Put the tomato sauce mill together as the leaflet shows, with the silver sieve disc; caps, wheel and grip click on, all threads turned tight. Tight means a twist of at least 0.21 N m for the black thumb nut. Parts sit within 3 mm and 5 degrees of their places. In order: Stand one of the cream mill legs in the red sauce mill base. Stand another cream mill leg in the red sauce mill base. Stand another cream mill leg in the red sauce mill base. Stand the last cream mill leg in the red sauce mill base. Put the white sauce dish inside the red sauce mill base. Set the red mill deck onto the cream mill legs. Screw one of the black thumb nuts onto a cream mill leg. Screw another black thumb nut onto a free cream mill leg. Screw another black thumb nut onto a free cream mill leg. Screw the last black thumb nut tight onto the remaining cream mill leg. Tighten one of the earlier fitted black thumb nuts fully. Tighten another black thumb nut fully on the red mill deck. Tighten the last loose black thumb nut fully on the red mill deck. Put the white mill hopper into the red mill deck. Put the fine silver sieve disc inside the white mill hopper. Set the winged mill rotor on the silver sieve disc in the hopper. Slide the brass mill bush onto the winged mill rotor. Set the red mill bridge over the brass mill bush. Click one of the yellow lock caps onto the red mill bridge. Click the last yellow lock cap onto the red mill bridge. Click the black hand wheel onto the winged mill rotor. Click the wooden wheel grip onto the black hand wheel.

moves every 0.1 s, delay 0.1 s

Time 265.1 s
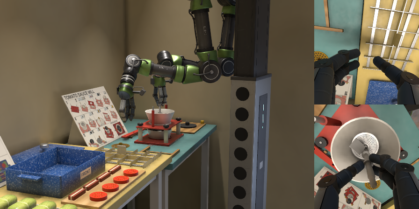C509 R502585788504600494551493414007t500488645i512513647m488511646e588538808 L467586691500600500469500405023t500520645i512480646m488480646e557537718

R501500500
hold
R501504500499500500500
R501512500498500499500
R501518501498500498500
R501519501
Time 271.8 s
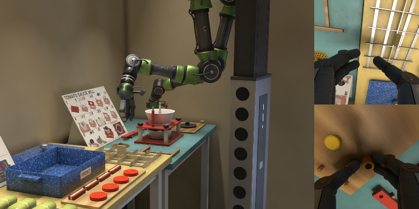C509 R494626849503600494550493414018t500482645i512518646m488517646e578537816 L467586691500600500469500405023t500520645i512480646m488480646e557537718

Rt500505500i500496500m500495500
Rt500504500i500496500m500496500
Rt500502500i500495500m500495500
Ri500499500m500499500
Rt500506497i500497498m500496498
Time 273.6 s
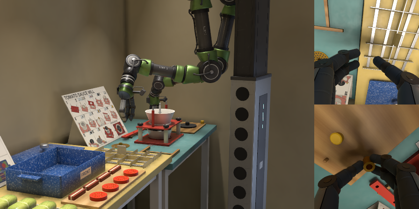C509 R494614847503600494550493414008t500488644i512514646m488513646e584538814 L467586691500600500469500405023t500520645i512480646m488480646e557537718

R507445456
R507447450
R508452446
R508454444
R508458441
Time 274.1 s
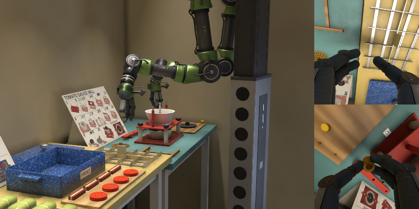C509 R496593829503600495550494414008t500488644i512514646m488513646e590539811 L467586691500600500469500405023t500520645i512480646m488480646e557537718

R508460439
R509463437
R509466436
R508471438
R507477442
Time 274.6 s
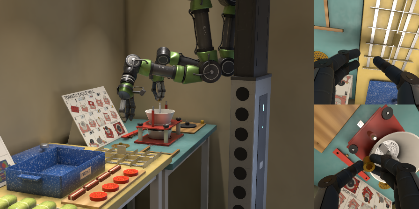C509 R500578804503600495550494414008t500488644i512514646m488513646e589538809 L467586691500600500469500405023t500520645i512480646m488480646e557537718

R506486453
R505494464
R504499479
hold
R502500497
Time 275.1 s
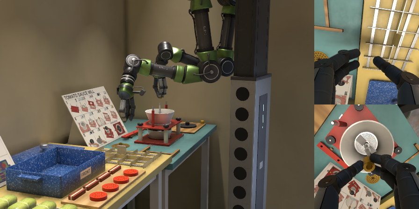C509 R502574789503600494550494414008t500488644i512514646m488513646e587538807 L467586690500600500469500405023t500520645i512480646m488480646e557537718

hold
hold
R501507500499500500500
R501514500498500500500
R501518501
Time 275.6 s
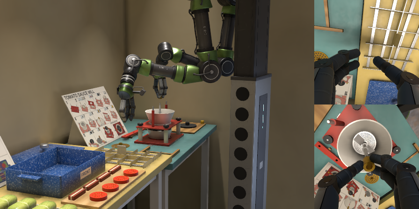C509 R502575788503600493550492414008t500488644i512514646m488513646e587538807 L467586691500600500469500405023t500520645i512480646m488480646e557537718

R501516501
R502514500
R501511500
R501510500
R501510500t500509496m500489495
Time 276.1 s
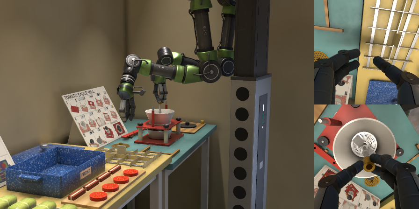C509 R502581788503600492550492414008t500488644i512514646m488513646e588538808 L467586691500600500469500405023t500520645i512480646m488480646e557537718

R501510500
R501510500
hold
hold
hold
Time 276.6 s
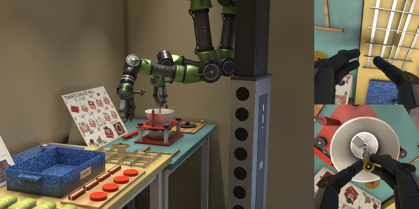C509 R502585788504600492550492414008t500487645i512513646m488512646e588538808 L467586691500600500469500405023t500520645i512480646m488480646e557537718

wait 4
R502500501
hold
hold
hold
R501507500
R501514500
R502518500
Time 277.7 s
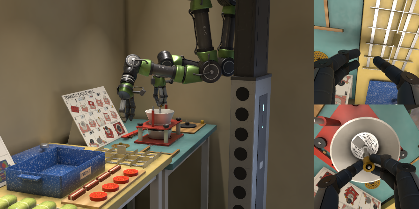C509 R502585788503600492550492414008t500487645i512513646m488512646e589538808 L467586691500600500469500405023t500520645i512480646m488480646e557537718

R502517500t500508497i500493497m500493497
Rt500503499i500498499m500497499
Rt500499500i500501500m500501500
Rt500498500i500502500m500502500
R501500500t500497500i500503500m500503500
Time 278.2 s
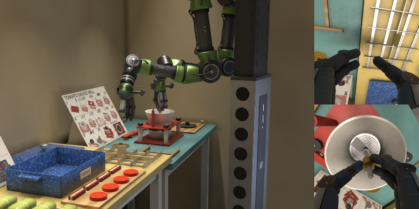C509 R502591788503600492550492414010t500486645i512514646m488513646e589538808 L467586691500600500469500405023t500520645i512480646m488480646e557537718

Rt500496500i500504500m500504500
Rt500493500i500507500m500507500
Ri500505500
Rt500495500
Ri500501501
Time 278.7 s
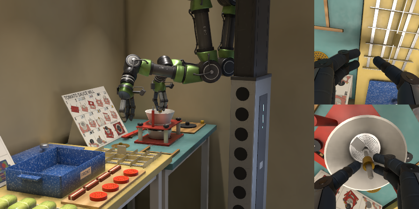C509 R502591788503600492550492414025t500479645i512521646m488520646e589538808 L467586691500600500469500405023t500520645i512480646m488480646e557537718

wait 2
R501497500
R502488500
R501476500
R501464500
R500458501t500495501i500505500m500505501
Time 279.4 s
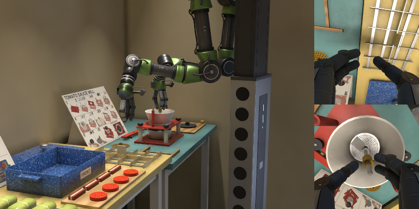C509 R502588788503600492550492414027t500477645i512522647m488521646e589538808 L467586691500600500469500405023t500520645i512480646m488480646e557537718

R495461505500498500500t500494501i500506500m500507501
R486471509500496500500m500506500
R472486517501492500500t500497500
R460501524501488500500
R451517530501484500500
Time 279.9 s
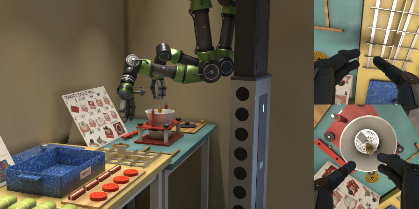C509 R496575791504600493555492417039t500471646i512527647m488528646e582538807 L467586690500600500469500405023t500520645i512480646m488480646e557537718

R447529532501481501500
R449540532501478501500
R453549529501476502500
R460557525501476502500
R466562521501477502500
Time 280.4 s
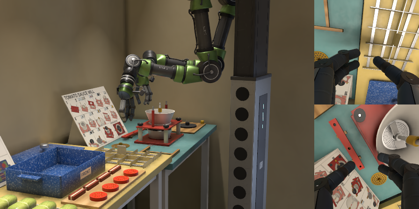C509 R475589803506600495576492435040t500471646i512528647m488528646e570535807 L466586691500600500469500405023t500520645i512480646m488480646e557537718

R475565516501479502500
R483563511500482502500
R491554506500487502500
R496542503500491502500
R500526501
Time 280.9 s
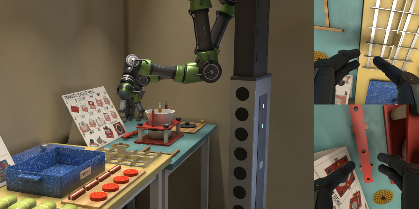C509 R466613809506600497590494456040t500471646i512528647m488528646e561532808 L467586691500600500469500405023t500520645i512480646m488480646e557537718

hold
hold
R501501500500500500500
hold
hold
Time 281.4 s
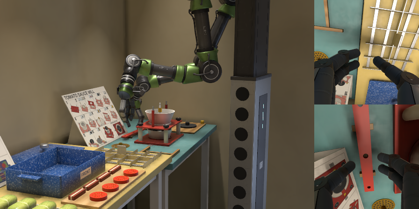C509 R466618809505600498591495459040t500471646i512528647m488528646e561532808 L467586690500600500469500405023t500520645i512480646m488480646e557537718

hold
R502506500
R502513500
R502519500
R501522500t500501500i500499500
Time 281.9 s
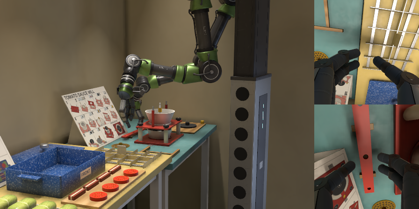C509 R466620809505600498591494459040t500471646i512528647m488528646e559531808 L467586690500600500469500405023t500520645i512480646m488480646e557537718

R501520500t500504499i500496499m500498500
R501517500t500502500i500499500
R501511500
Rt500499500i500501500
hold
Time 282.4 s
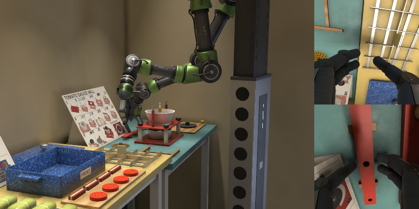C509 R466628809505600498591494459036t500473646i512526647m488526646e555530808 L467586690500600500469500405023t500520645i512480646m488480646e557537718

R502500500t500504500i500495500m500496500
Rt500505500
Ri500495500m500496500
Rt500505500i500495500m500496500
Rt500505500i500495500m500496500
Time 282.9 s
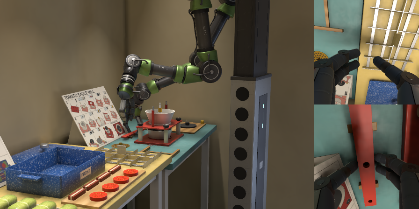C509 R466628809505600498591494459029t500477645i512522647m488523646e555530808 L467586690500600500469500405023t500520645i512480646m488480646e557537718

Rt500500501i500495500m500496500
Rt500501499i500498499m500500501
Rt500509496i500493497m500495498
Rt500518493i500488495m500489496
Rt500522491i500483494m500484494
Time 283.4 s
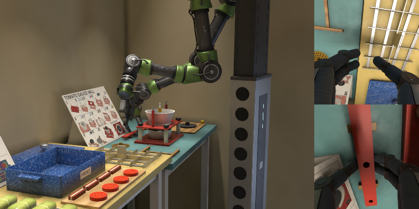C509 R466628809505600498591494459023t500479645i512519646m488520646e555530808 L467586690500600500469500405023t500520645i512480646m488480646e557537718

hold
Ri500483494
hold
hold
R501492500
R501484500
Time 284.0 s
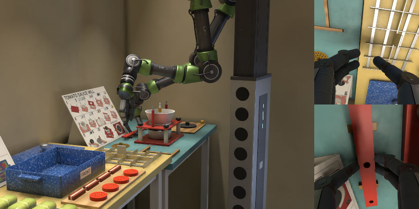C509 R466628809505600498591494459022t500480644i512520646m488520646e555530808 L467586690500600500469500405023t500520645i512480646m488480646e557537718

R501476500
R501470500
R503461499
R505451497500499500500
R511442494
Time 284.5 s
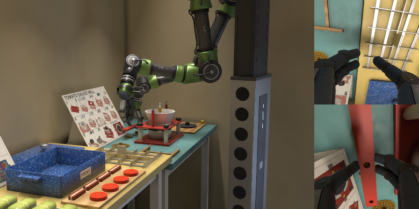C509 R466617808505600498591495459022t500480644i512520646m488520646e560532808 L467586690500600500469500405023t500520645i512480646m488480646e557537718

R517436491500498500500
R525436487500498500500
R531438483500497500500
R537443478
R542448475500497499500
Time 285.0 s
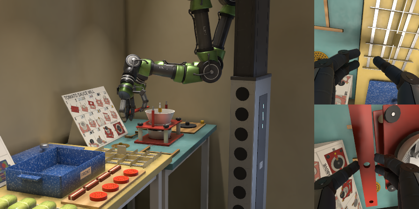C509 R474593804504600498592495461022t500480644i512520646m488520646e572536808 L467586690500600500469500405023t500520645i512480646m488480646e557537718

R548455472500497499500
R551462470
R552472470500498499500
R548481471
R539492477
